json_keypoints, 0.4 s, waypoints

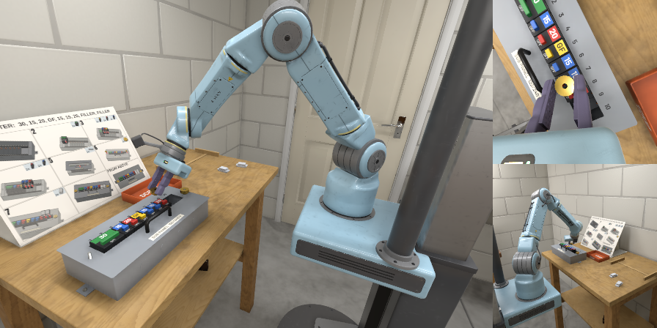R 535 323 1025, 18 58 -79, 95 -30 0, 25. Camera 104 747 1325, 35 -86 -37, -91 -40 6
{"arm": {"points": [513.5, 253.2, 1119.9, 513.9, 329.7, 1024.8, 556.4, 316.4, 1024.8]}}

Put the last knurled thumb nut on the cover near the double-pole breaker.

{"arm": {"points": [526.0, 388.1, 1118.6, 519.7, 462.0, 1023.8, 539.7, 461.0, 1023.7]}}
